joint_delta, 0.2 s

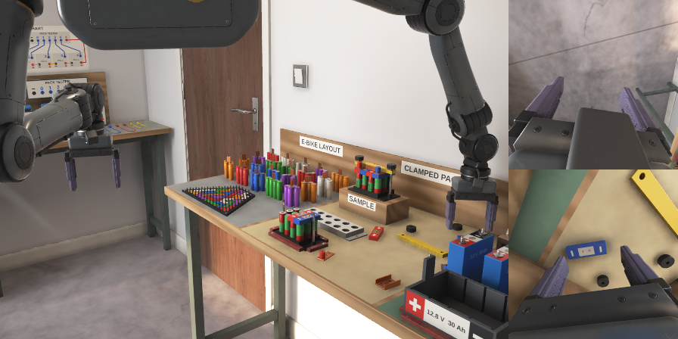R joints 27 78 -109 55 -9 24 110, 118 -742 47, 0 1 -100, 33 94 1, 85. L joints -27 7 -13 130 0 -102 15, 261 186 184, 0 0 -100, 0 -100 0, 94. Torso joints 721. Base. Camera -907 2 523, 95 -17 -27, -18 -98 -2

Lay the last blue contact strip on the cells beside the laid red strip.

R478485505463519517519500 L500500500500500500500500 B500500500
